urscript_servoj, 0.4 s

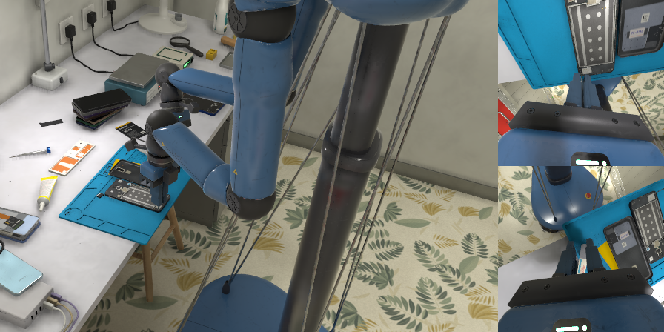R joints 1 -1 89 20 -108 14, 349 -146 38, -34 33 -88, 25 93 26, 22. L joints -32 -13 107 0 -94 -168, 311 70 48, 0 0 -100, -34 -94 0, 7. Torso joints 734. Base. Camera -130 1092 989, 17 -79 -59, -94 -30 13
servoj([0.0139, -0.0230, 1.5525, 0.3540, -1.8826, 0.2419]) # right
rq_move(196) # right
servoj([-0.5594, -0.2308, 1.8677, 0.0025, -1.6368, -2.9240]) # left
rq_move(236) # left
set_torso([0.734])
set_base([0.000, 0.000, 0.0000])

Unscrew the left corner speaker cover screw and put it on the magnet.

servoj([-0.5593, -0.2305, 1.8640, 0.0026, -1.6330, -2.7235]) # left
rq_move(254) # left
set_base([0.000, 0.000, 0.0001])
